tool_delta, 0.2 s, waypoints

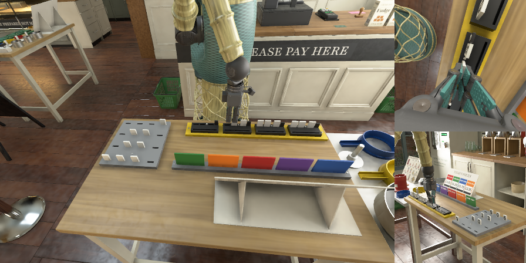R 125 543 644, -2 100 -2, -11 -2 -99, 5. Base. Camera 1408, -4 69 72, 100 6 0

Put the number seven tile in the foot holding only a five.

R500500502501500500495 B500500500
